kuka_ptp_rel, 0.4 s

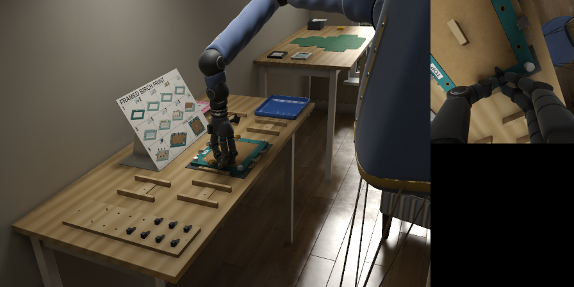R joints 94 52 -120 118 -65 -10 16, 606 -308 41, -1 0 -100, -74 68 1, 7, tips 0 -19 177, 15 14 179, -15 9 177. Torso joints 824. Base. Camera 228 1042 773, 26 -87 -43, -96 -26 -6

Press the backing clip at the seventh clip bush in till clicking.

PTP_REL {A1 0.85, A2 0.36, A3 0.53, A4 0.73, A5 -0.99, A6 0.66, A7 0.49}
GRIP(19.7)
SET_thumb({thumb_x 0.0, thumb_y -2.7, thumb_z 0.0})
SET_index({index_x 0.0, index_y 7.7, index_z -1.2})
SET_middle({middle_x 0.0, middle_y 10.4, middle_z 1.1})
